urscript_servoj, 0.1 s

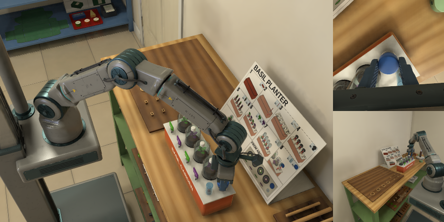R joints 38 48 -15 66 12 68 -24, 502 -461 128, 0 1 -100, -49 -87 -1, 37. Torso joints 524. Base. Camera 113 -1039 1174, 23 65 -73, 94 -35 -1
servoj([0.6718, 0.8344, -0.2552, 1.1561, 0.2070, 1.1821, -0.4136])
rq_move(170)
set_torso([0.524])
set_base([0.000, 0.000, 0.0000])

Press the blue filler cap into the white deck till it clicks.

servoj([0.6706, 0.8330, -0.2554, 1.1623, 0.2066, 1.1753, -0.4139])
rq_move(194)
set_base([0.000, 0.000, 0.0005])
